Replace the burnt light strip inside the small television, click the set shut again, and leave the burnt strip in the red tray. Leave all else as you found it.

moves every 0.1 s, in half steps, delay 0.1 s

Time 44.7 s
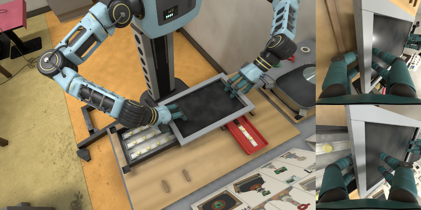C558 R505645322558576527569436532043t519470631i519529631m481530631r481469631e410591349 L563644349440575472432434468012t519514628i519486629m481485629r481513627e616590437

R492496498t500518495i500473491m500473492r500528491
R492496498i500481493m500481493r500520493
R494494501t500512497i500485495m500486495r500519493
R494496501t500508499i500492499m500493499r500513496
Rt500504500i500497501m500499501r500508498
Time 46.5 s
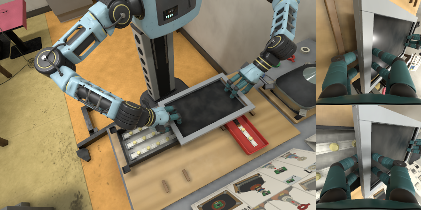C558 R503645321559576528569435532016t519482629i519514628m481514628r481482630e409589349 L563645349440575472432434468013t519514628i519486629m481485629r481513628e616590437

Rm500486494
Ri500485494
Rt500512496m500487495
hold
R497484503 L498486502
R494460501 L494464501
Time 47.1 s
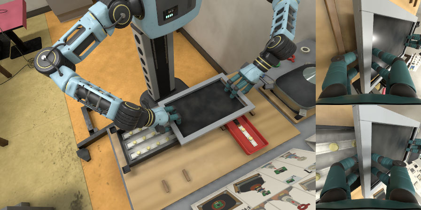C558 R503645321560575528568434532014t519482629i519513627m481513627r481482630e409589349 L563645349440575472432434468013t519514628i519486629m481485629r481513627e617590437

R469450491 L472454489
R436458475 L436460475
R404476462 L405476460e467478427
R386486451 L386486451
R379490446 L381490446
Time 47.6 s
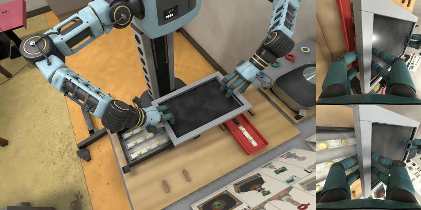C558 R493639316560575528568434532014t519482630i519513627m481513627r481482630e406570350 L552638344440575472432434468013t519514628i519485629m481485629r481513627e613587428

R377490447 L379494448
R377490447 L379492448
R377492447 L379492448
R380496450t500512495i500487495m500488496r500521490 L382496451
R387504454 L388504452
